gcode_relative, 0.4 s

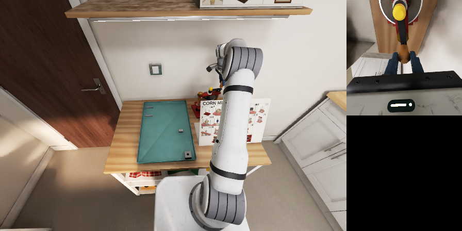R 723 -213 1116, 7 -28 -96, 97 24 0, 27. Base. Head -2 50. Camera 1 147 1637, 65 -2 -76, -4 -100 0

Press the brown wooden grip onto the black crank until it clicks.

G91 G1 X-0.1 Y0.4 Z-4.7 A0.0 B0.0 C0.0 S0.3
